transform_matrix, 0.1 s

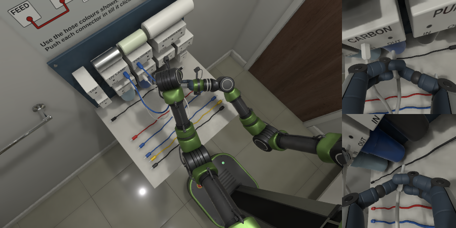R 702 -51 131, 73 42 -53, -4 -75 -66, 0, tips 0 -10 130, 12 -1 127, -12 14 131. L 758 9 197, 58 9 -81, -25 -92 -28, 0, tips 0 7 128, 12 1 127, -12 -15 132. Base. Camera 417 254 991, 20 -20 -96, -65 -76 2
right matrix: 0.677 -0.041 0.735 0.702 -0.507 -0.750 0.425 -0.051 0.534 -0.660 -0.528 0.131; gripper: 0.000; thumb: 0.000 -0.010 0.130; index: 0.012 -0.001 0.127; middle: -0.012 0.014 0.131
left matrix: 0.772 -0.255 0.583 0.758 -0.371 -0.924 0.088 0.009 0.516 -0.284 -0.808 0.197; gripper: 0.000; thumb: 0.000 0.007 0.128; index: 0.012 0.001 0.127; middle: -0.012 -0.015 0.132
base: 0.000 0.000 0.000

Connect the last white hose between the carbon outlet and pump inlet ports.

right matrix: 0.677 -0.043 0.734 0.705 -0.511 -0.746 0.427 -0.051 0.529 -0.664 -0.528 0.132; thumb: 0.000 -0.005 0.128; index: 0.012 -0.002 0.127; middle: -0.012 0.000 0.121
left matrix: 0.771 -0.253 0.585 0.764 -0.370 -0.925 0.089 0.011 0.518 -0.285 -0.806 0.199; thumb: 0.000 0.005 0.129; index: 0.012 0.002 0.127; middle: -0.012 0.001 0.121
